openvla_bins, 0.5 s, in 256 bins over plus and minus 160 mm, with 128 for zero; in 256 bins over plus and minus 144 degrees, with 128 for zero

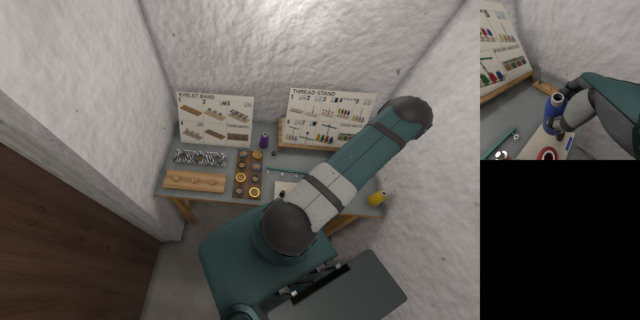R 436 89 978, -4 0 100, 100 -8 4, 39, tips 15 18 124, 21 72 125, 4 72 125. Base. Camera 1073, 0 -52 -86

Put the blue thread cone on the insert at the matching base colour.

137 150 118 127 129 131 64 128 128 128 128 128 128 128 128 128 128 128 128
